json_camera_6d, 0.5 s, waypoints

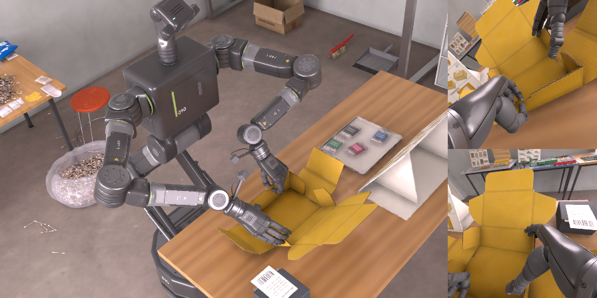R 156 224 1667, 54 18 82, 63 56 -54, 96, tips 15 -21 118, 21 114 119, 5 113 121, -14 118 116, -28 112 97. L 170 145 1808, 9 73 67, -74 -40 54, 0, tips 17 -36 105, 20 -51 105, 7 -46 62, -10 -43 55, -22 -42 51. Base. Camera 1381, -11 -74 -66
{"right": {"position": [0.156, 0.224, 1.667], "rotation": [0.555, -0.810, -0.192, 0.631, 0.560, -0.537], "gripper": 0.096, "thumb": [0.015, -0.021, 0.118], "index": [0.021, 0.114, 0.119], "middle": [0.005, 0.113, 0.121], "ring": [-0.014, 0.118, 0.116], "little": [-0.028, 0.112, 0.097]}, "left": {"position": [0.170, 0.145, 1.808], "rotation": [-0.664, 0.548, -0.508, -0.742, -0.400, 0.538], "gripper": 0.000, "thumb": [0.017, -0.036, 0.105], "index": [0.020, -0.051, 0.105], "middle": [0.007, -0.046, 0.062], "ring": [-0.010, -0.043, 0.055], "little": [-0.022, -0.042, 0.051]}, "base": [0.000, 0.000, 0.000]}

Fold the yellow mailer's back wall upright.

{"right": {"position": [0.137, 0.207, 1.680], "rotation": [0.558, -0.807, -0.195, 0.634, 0.566, -0.527], "gripper": 0.096, "thumb": [0.015, -0.021, 0.118], "index": [0.021, 0.114, 0.119], "middle": [0.000, 0.111, 0.121], "ring": [-0.008, 0.108, 0.119], "little": [-0.028, 0.112, 0.097]}, "left": {"position": [0.171, 0.154, 1.818], "rotation": [-0.664, 0.552, -0.504, -0.742, -0.408, 0.532], "gripper": 0.001, "thumb": [0.021, -0.060, 0.090], "index": [0.024, -0.030, 0.091], "middle": [0.007, -0.045, 0.063], "ring": [-0.010, -0.043, 0.056], "little": [-0.022, -0.042, 0.051]}, "base": [0.000, 0.000, 0.000]}
